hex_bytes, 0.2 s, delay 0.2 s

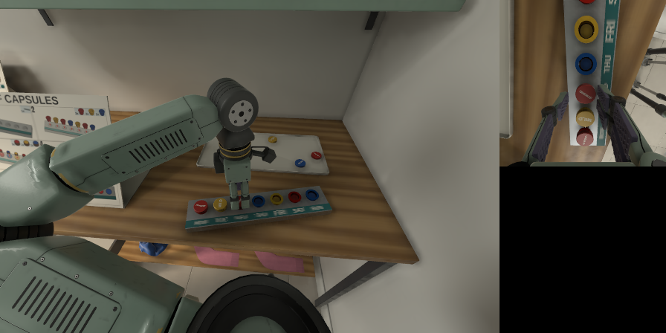R -28 381 285, 0 100 0, 14 0 -99, 47. Base. Head 6 45. Camera 1247, 0 70 71, 100 0 0

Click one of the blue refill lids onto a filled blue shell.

8455D67E88008008009B3800800800800800
